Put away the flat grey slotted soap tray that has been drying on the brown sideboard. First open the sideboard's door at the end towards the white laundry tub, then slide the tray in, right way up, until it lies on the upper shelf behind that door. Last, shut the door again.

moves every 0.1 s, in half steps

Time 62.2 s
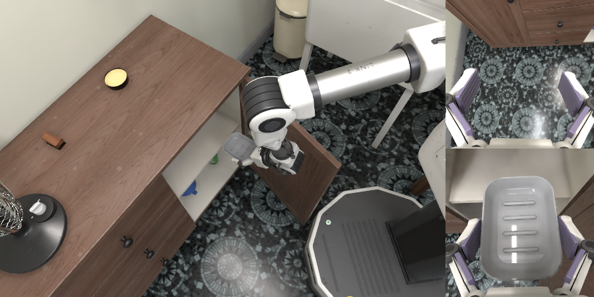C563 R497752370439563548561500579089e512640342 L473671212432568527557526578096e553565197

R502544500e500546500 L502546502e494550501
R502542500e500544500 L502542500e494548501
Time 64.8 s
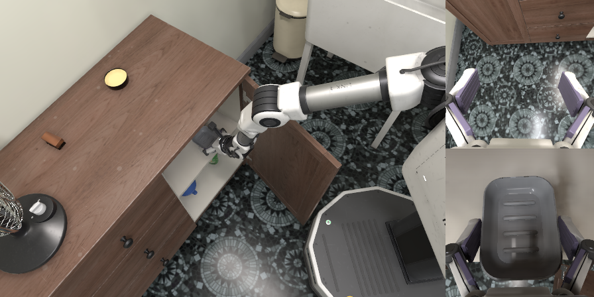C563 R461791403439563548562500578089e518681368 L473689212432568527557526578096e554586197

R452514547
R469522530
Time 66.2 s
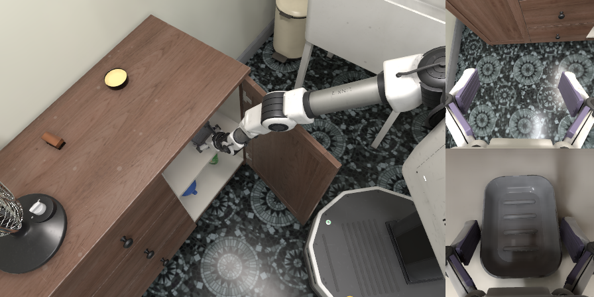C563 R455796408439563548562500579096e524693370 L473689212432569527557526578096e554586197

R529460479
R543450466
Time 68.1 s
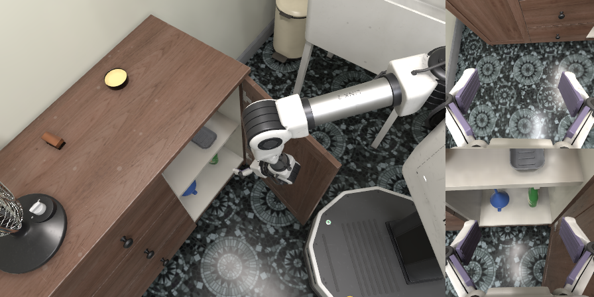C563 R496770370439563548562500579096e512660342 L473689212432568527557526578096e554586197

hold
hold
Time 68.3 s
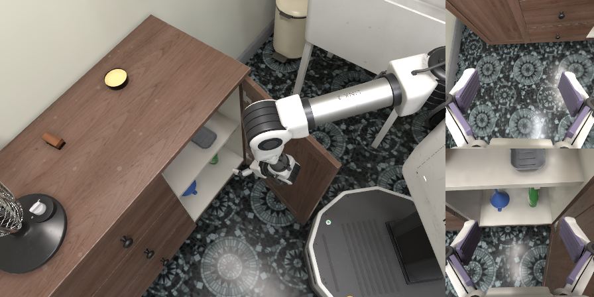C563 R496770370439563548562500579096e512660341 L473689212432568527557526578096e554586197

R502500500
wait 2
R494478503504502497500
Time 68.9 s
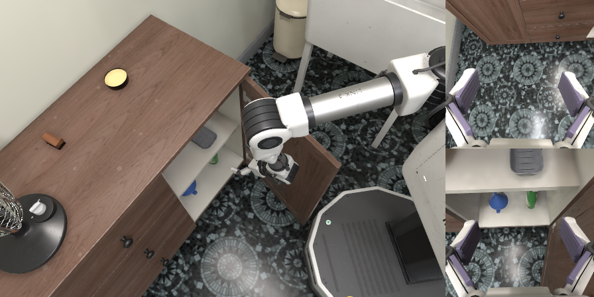C563 R495766370441563550563497578096e511655340 L473689212432568527557526578096e554586197

R482398515522510488500
R488380523523514484500
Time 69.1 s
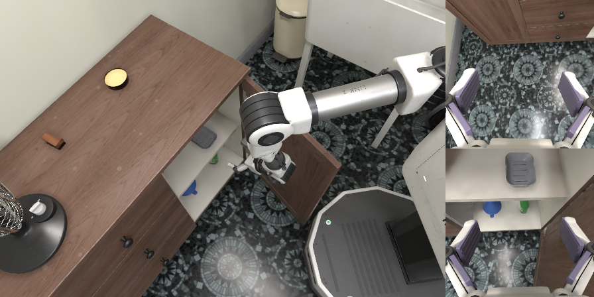C563 R493756371445561557565488575096e511645338 L473689212432568527557526578096e554586197

R497372527523518482500
R510368533521522482500
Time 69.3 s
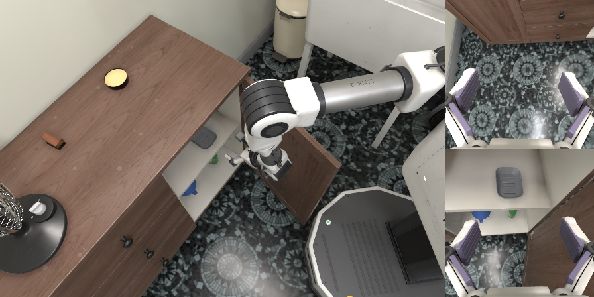C563 R492743374452559565568478570096e512632336 L473689212432569527557526578096e554586197

R523370537517524483500
R538372542515526481500
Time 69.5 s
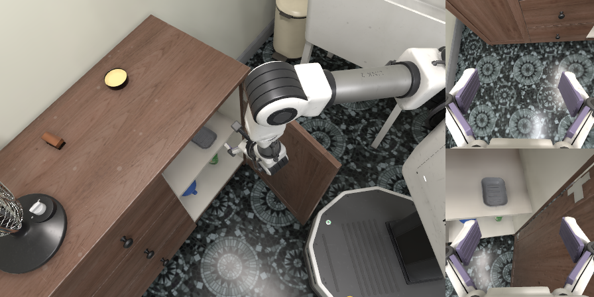C563 R494729377461558572571470563096e515619336 L473689212432569527557526578096e554586197

R553378545512528477500
R569390546506532475500
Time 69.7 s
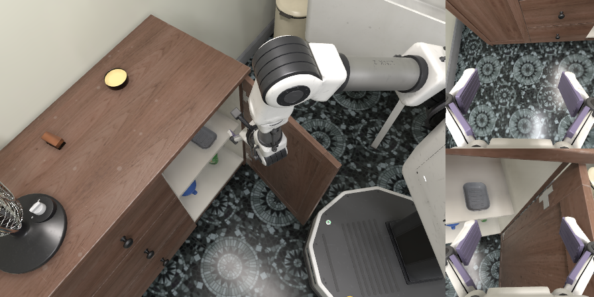C563 R499716382472558577574462555096e519607338 L473689212432568527557526578096e554586197

R585400546501534471500
R601416543494536467500
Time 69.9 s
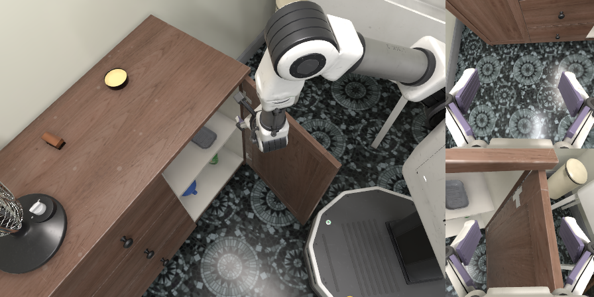C563 R508706387487560579576454547096e524595344 L473689212432568527557526578096e554586197

R615434538487536462500
R628458532478536455500
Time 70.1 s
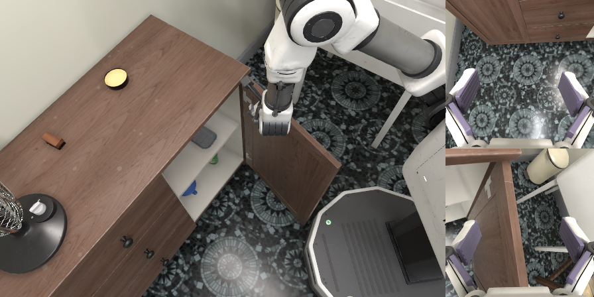C563 R519698390504564577575447540096e530586354 L473689211432568527557526578096e554586197

R636480522473532450500
R636502510466528447500
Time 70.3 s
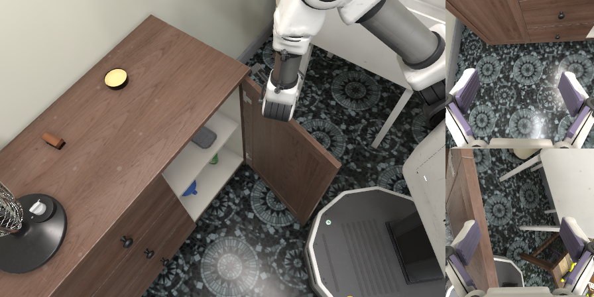C563 R533696393523569569569439538096e534582368 L473689212432568527557526578096e554586197

R632516499460524446500
R624530488454520445500
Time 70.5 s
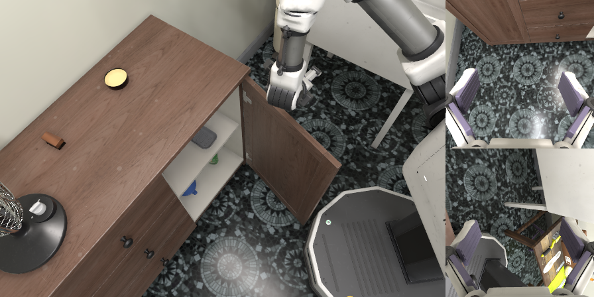C563 R546698393542572556560432542096e537584383 L473689212432568527557526578096e554586197

R620542478450514446500
R616554467444512451500
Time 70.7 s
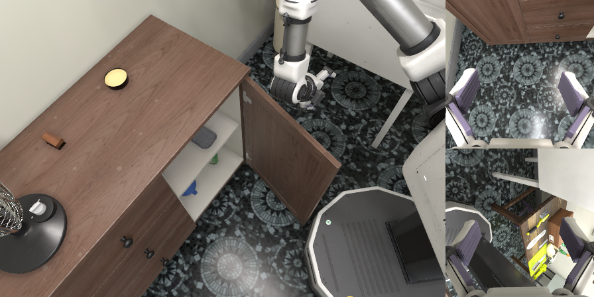C563 R558702391557571540550430552096e539591397 L473689212432568527557526578096e554586197

R614564457440510458495
R604572447437510469500
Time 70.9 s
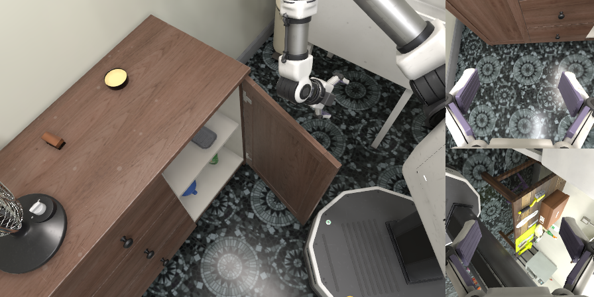C563 R570708386569568523541436565093e539601409 L473689212432568527557526578096e554586197

R595580438437510479493
R581586431440510493500
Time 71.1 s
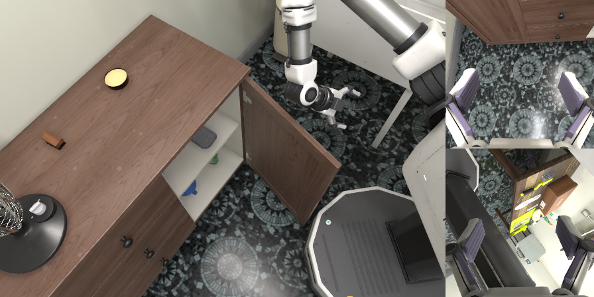C563 R580717380576565506538448577086e538613415 L473689212432568527557526578096e554586197

R570592424440512507493
R557596421441512521500
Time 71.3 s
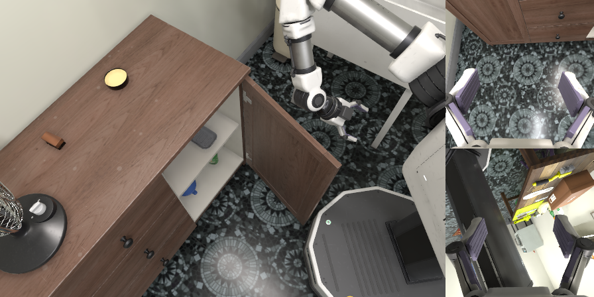C563 R587727372575565490541466584080e534623416 L473689212432569527557526578096e554586197

R548598418441512531493
R532588419442514541500
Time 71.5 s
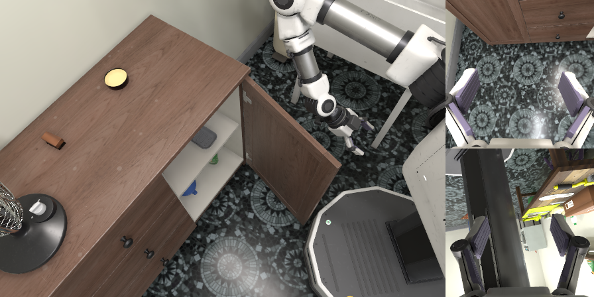C563 R592737364568568473546488588073e530635414 L473689212432569526557527578096e554586197

R518574422443516547494
R503550428444516551500
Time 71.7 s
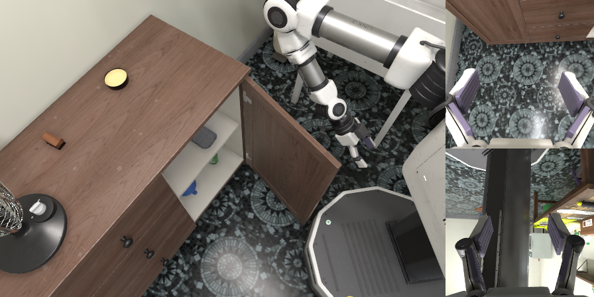C563 R594745356556570456551513585068e529646413 L473689212432569527557526578096e554586197

R489528437444516553500
R473508454449518554500
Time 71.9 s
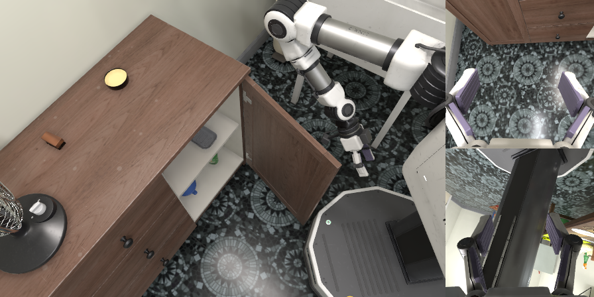C563 R593749349541569440550538578067e531653414 L473689212432569527557526578096e554586197

R464494470451518557500
R454482490456518563500
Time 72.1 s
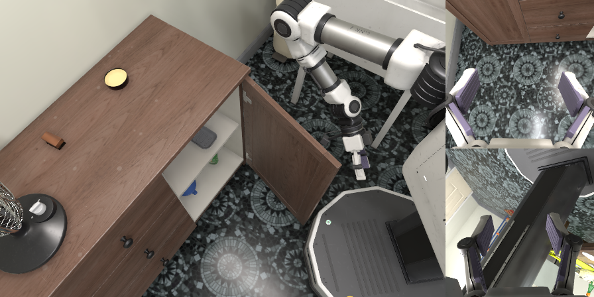C563 R589748346524564427544560567067e536656420 L473689212432568527557526578096e554586197

R444474506463516566500
R439468523470512572500
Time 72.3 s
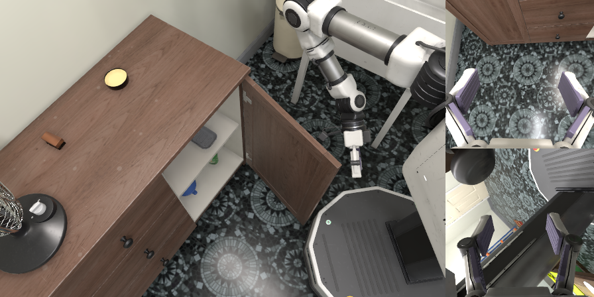C563 R584746346506557418532577556067e546656429 L473689212432568527557526578096e554586197

R441466535479510577500
R448472540487510577500
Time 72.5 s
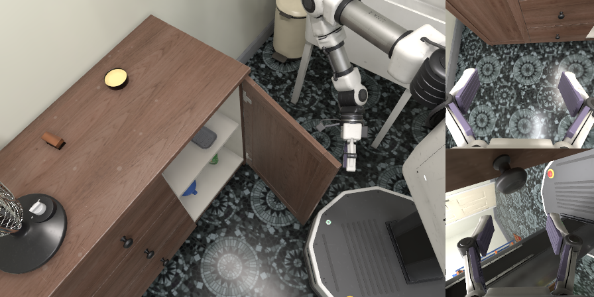C563 R577742349489550414511587549067e559654438 L473689212432568527557526578096e554586197

R454478537495510572500
R465492520501508553500 L502500498
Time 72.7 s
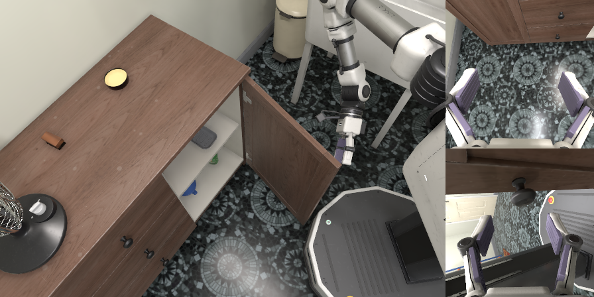C563 R572740353474543413490588547067e567654442 L473689212432568527557526578096e554586197

R475504507506506533500
R486508499
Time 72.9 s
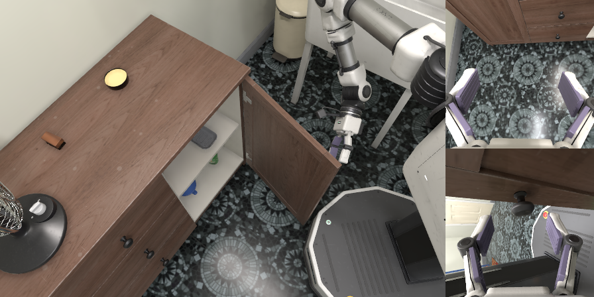C563 R569741354467541415479585549067e562656439 L473689212432569527557526578096e553586197

R496502499503502506500
hold
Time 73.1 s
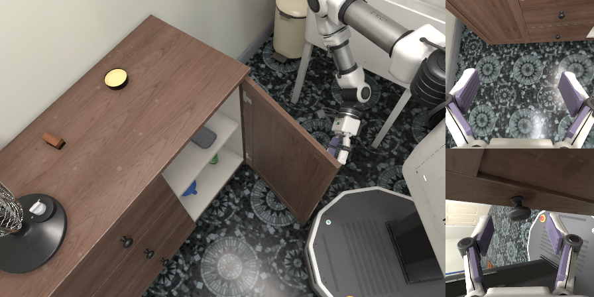C563 R568741354466541415478584550067e560656438 L473690212432569527557526578096e553586197

R504498499
hold
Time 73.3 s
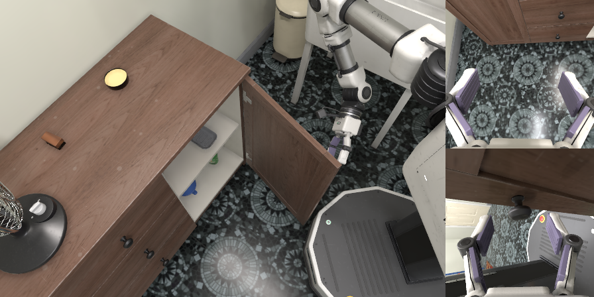C563 R569741354465541416478584550067e560656438 L473689212432568527557527578096e554586197

hold
R495506485500500500492
